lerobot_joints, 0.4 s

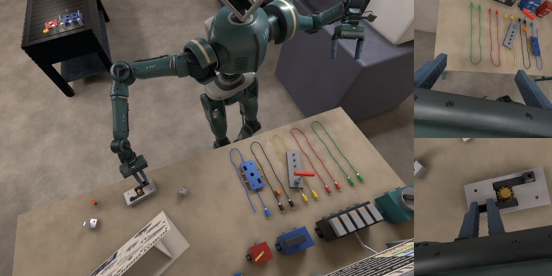R joints 88 121 -117 89 -62 36 -47, 223 -671 57, 52 -3 -85, -6 -100 0, 14. L joints -12 60 53 133 -80 91 10, 343 339 321, 58 -45 -68, -42 -88 23, 110. Torso joints 487. Base. Camera 700 -551 1025, -45 22 -87, 55 83 -7
{"right_j1.pos": 88.3, "right_j2.pos": 121.1, "right_j3.pos": -117.1, "right_j4.pos": 88.6, "right_j5.pos": -62.0, "right_j6.pos": 36.2, "right_j7.pos": -47.4, "right_grip.pos": 12, "left_j1.pos": -11.8, "left_j2.pos": 59.6, "left_j3.pos": 52.8, "left_j4.pos": 133.2, "left_j5.pos": -80.1, "left_j6.pos": 90.8, "left_j7.pos": 10.1, "left_grip.pos": 100, "t1.pos": 487.4, "forward.pos": 0.0, "left.pos": 0.0, "turn_left.pos": 0.0}

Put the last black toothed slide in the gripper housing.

{"right_j1.pos": 89.5, "right_j2.pos": 120.2, "right_j3.pos": -119.8, "right_j4.pos": 87.5, "right_j5.pos": -61.2, "right_j6.pos": 34.9, "right_j7.pos": -48.5, "right_grip.pos": 0, "left_j1.pos": -11.8, "left_j2.pos": 59.7, "left_j3.pos": 52.8, "left_j4.pos": 133.2, "left_j5.pos": -80.1, "left_j6.pos": 90.8, "left_j7.pos": 10.1, "left_grip.pos": 100, "t1.pos": 487.4, "forward.pos": -0.1, "left.pos": 0.0, "turn_left.pos": 0.0}
